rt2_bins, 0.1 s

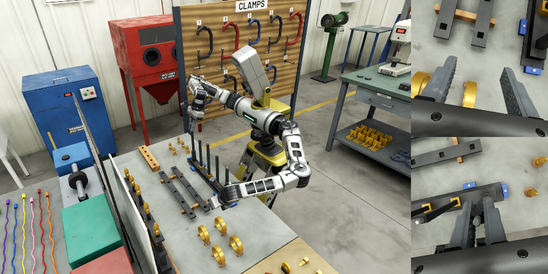R 366 -210 259, 34 -1 -94, -2 -100 0, 12. L 513 255 145, -1 -62 -79, -100 2 0, 55. Base. Camera 955 956 1019, -43 -73 -53, -85 53 -4

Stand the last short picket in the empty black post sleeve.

0 128 128 122 128 128 128 255 128 128 128 128 128 128 127 128 128 128
